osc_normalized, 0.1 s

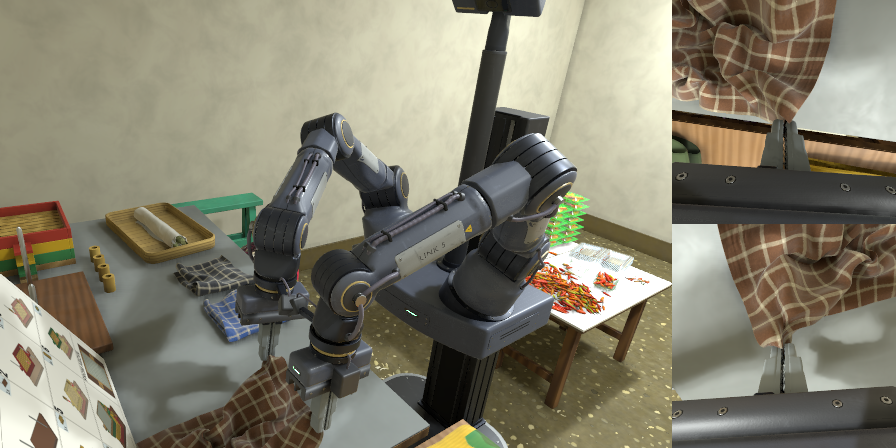R 578 97 866, 8 -1 -100, 97 -22 8, 2. L 586 273 866, 8 0 -100, -100 -1 -8, 2. Base. Camera 904 676 1390, -57 -72 -39, -80 59 7

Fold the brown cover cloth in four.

[-0.047, -0.045, 0.082, -0.003, -0.011, 0.035, 1.00, -0.051, 0.001, 0.079, 0.001, -0.013, -0.001, 0.99, 0.000, 0.000, 0.000]
